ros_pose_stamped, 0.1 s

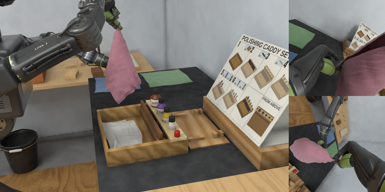R 482 150 374, 57 0 -82, -27 94 -18, 0, tips 10 41 124, 20 46 124, 6 45 63, -10 43 56, -22 42 51. L 516 179 157, 32 -85 -41, -94 -35 0, 13, tips 15 -27 125, 15 -66 125, 6 -43 74, -10 -40 67, -22 -39 59. Base. Camera 332 -1124 591, 18 91 -39, 98 -21 -5
right_pose: {position: {x: 0.4818, y: 0.1504, z: 0.3745}, orientation: {x: -0.159, y: 0.942, z: -0.049, w: 0.292}}
right_gripper: {position: 0.0000}
right_thumb: {thumb_x: 0.0098, thumb_y: 0.0414, thumb_z: 0.1240}
right_index: {index_x: 0.0199, index_y: 0.0462, index_z: 0.1241}
right_middle: {middle_x: 0.0064, middle_y: 0.0450, middle_z: 0.0627}
right_ring: {ring_x: -0.0100, ring_y: 0.0433, ring_z: 0.0558}
right_little: {little_x: -0.0220, little_y: 0.0421, little_z: 0.0509}
left_pose: {position: {x: 0.5159, y: 0.1788, z: 0.1572}, orientation: {x: 0.692, y: -0.477, z: 0.444, w: 0.309}}
left_gripper: {position: 0.0127}
left_thumb: {thumb_x: 0.0149, thumb_y: -0.0270, thumb_z: 0.1248}
left_index: {index_x: 0.0148, index_y: -0.0662, index_z: 0.1252}
left_middle: {middle_x: 0.0064, middle_y: -0.0433, middle_z: 0.0743}
left_ring: {ring_x: -0.0099, ring_y: -0.0400, ring_z: 0.0665}
left_little: {little_x: -0.0217, little_y: -0.0389, little_z: 0.0593}
base: {forward: 0.0000, left: 0.0000, turn_left: 0.000}

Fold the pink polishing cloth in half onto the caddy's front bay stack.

right_pose: {position: {x: 0.4817, y: 0.1503, z: 0.3745}, orientation: {x: -0.159, y: 0.942, z: -0.049, w: 0.292}}
right_gripper: {position: 0.0006}
right_thumb: {thumb_x: 0.0165, thumb_y: 0.0526, thumb_z: 0.1198}
right_index: {index_x: 0.0197, index_y: 0.0368, index_z: 0.1197}
right_middle: {middle_x: 0.0064, middle_y: 0.0450, middle_z: 0.0626}
right_ring: {ring_x: -0.0098, ring_y: 0.0436, ring_z: 0.0554}
right_little: {little_x: -0.0216, little_y: 0.0421, little_z: 0.0509}
left_pose: {position: {x: 0.5159, y: 0.1785, z: 0.1576}, orientation: {x: 0.692, y: -0.477, z: 0.444, w: 0.309}}
left_gripper: {position: 0.0108}
left_thumb: {thumb_x: 0.0150, thumb_y: -0.0301, thumb_z: 0.1243}
left_index: {index_x: 0.0147, index_y: -0.0637, index_z: 0.1252}
left_middle: {middle_x: 0.0062, middle_y: -0.0436, middle_z: 0.0740}
left_ring: {ring_x: -0.0099, ring_y: -0.0406, ring_z: 0.0659}
left_little: {little_x: -0.0215, little_y: -0.0389, little_z: 0.0592}
base: {forward: 0.0001, left: 0.0001, turn_left: 0.000}
